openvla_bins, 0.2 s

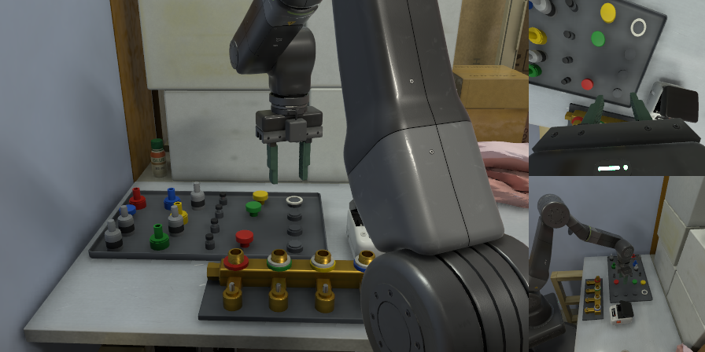R 45 -3 874, 1 92 38, 95 -13 28, 47. Base. Camera 1228, -1 -92 -39

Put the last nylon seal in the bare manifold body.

133 117 163 128 128 128 110 128 128 128
